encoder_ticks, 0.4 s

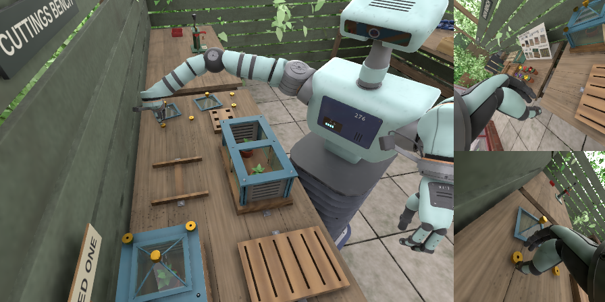R joints 91 82 -120 55 -114 94 -86, 437 -684 44, 0 0 -100, -65 -76 0, 32, tips 13 17 104, 20 62 106, 5 62 105. L joints 129 88 -87 131 130 -122 142, 429 258 293, 0 0 -100, -82 -57 0, 17, tips 13 -24 105, 20 -54 105, 5 -54 105. Torso joints 196. Base. Camera 799 190 690, -48 -54 -69, -74 67 -1
3087,2977,685,2675,746,3118,1069,32,13,17,104,20,62,106,5,62,105,3516,3051,1060,3536,3522,664,3661,17,13,-24,105,20,-54,105,5,-54,105,196,0,0,2048

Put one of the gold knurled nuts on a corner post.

3033,2950,703,2650,772,3077,1094,30,13,17,104,20,60,105,5,60,104,3516,3052,1060,3536,3522,664,3661,17,13,-25,105,20,-54,105,5,-54,105,196,0,0,2048
